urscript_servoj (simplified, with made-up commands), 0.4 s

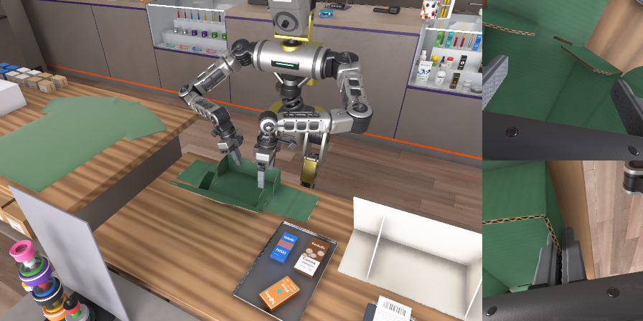R joints 46 41 -66 114 67 -78 -26, 365 -84 57, -1 34 -94, -100 1 2, 3. L joints 77 27 -82 91 75 -89 -18, 480 93 129, 6 -1 -100, 98 17 6, 108. Torso joints 441. Base. Camera 1355 516 892, -70 -42 -58, -48 87 -4
right: servoj([0.7996, 0.7219, -1.1469, 1.9817, 1.1762, -1.3605, -0.4607])
right: rq_move(249)
left: servoj([1.3365, 0.4781, -1.4389, 1.5842, 1.3104, -1.5577, -0.3152])
left: rq_move(4)
set_torso([0.441])
set_base([0.000, 0.000, 0.0000])

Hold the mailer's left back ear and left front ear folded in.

right: servoj([0.8000, 0.7203, -1.1467, 1.9777, 1.1814, -1.3617, -0.4638])
right: rq_move(255)
left: servoj([1.3291, 0.4758, -1.4601, 1.5410, 1.2888, -1.5218, -0.5158])
set_base([0.000, 0.000, 0.0004])
